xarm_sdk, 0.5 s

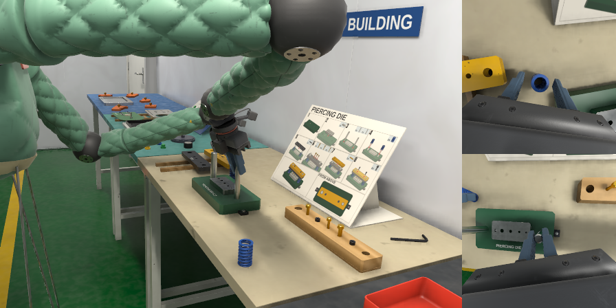R 680 -109 979, 39 9 -92, 21 -98 0, 15. L 798 133 903, 36 -17 -92, -40 -91 0, 58. Base. Camera 141 -1060 1315, 46 85 -26, 88 -46 4
right.set_servo_cartesian([679.9, -109.5, 979.1, -179.9, -23.5, 12.2])
right.set_gripper_position(116)
left.set_servo_cartesian([798.3, 133.2, 902.6, 179.7, -23.6, -23.7])
left.set_gripper_position(446)
base.move(0.0, 0.0, 0.0)

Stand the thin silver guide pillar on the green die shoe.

right.set_servo_cartesian([680.2, -109.3, 967.8, -180.0, -23.7, 12.2])
right.set_gripper_position(1)
left.set_servo_cartesian([798.3, 133.3, 902.7, 179.7, -23.6, -23.7])
base.move(0.1, 0.0, 0.0)
